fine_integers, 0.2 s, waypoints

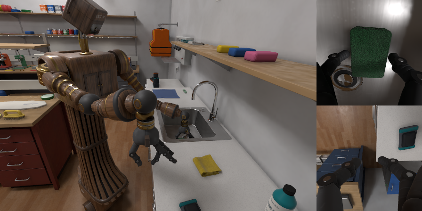R 764 -212 1171, 7 -7 -100, 67 74 0, 31, tips 0 -25 145, 23 101 131, 0 23 147, -23 101 131. L 569 449 772, 7 -7 -99, -71 -71 0, 71, tips 0 45 145, 23 -100 131, 0 -44 146, -23 -100 131. Camera 1066 -533 1609, -56 71 -43, 78 63 2
76351,-21165,117148,11029,28440,-608,3057,0,-2487,14506,2303,10091,13075,0,2341,14670,-2303,10085,13081,56923,44860,77222,28624,-11859,1501,7073,0,4472,14490,2303,-10047,13118,0,-4371,14642,-2303,-10047,13118

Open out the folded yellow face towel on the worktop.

76347,-21171,117140,11029,28442,-608,3056,0,-2480,14513,2303,10306,12929,0,2315,14682,-2303,10307,12928,56948,44861,77548,28624,-11855,1533,7107,0,4599,14470,2303,-10282,12879,0,-4324,14678,-2303,-10282,12879
